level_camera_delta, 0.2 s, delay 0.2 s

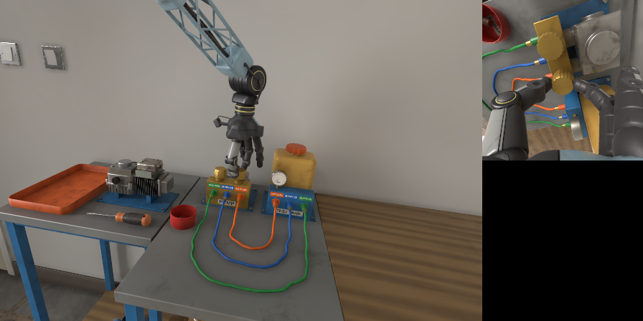R 20 316 760, 0 100 0, 47 0 88, 33, tips 0 -29 175, 30 103 174, 0 27 177, -30 95 176. Camera 457, 3 35 94, 100 -8 0

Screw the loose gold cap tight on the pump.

R501500501500515500485t500526490i500506496m500462483r500500500
